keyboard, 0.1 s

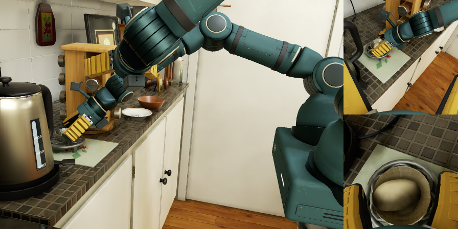R -280 321 835, -72 64 -25, -32 0 95, 71. L -100 105 637, -37 42 83, 92 3 40, 87. Camera 372, 2 29 96, 100 -7 0

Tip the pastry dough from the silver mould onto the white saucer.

R> x15
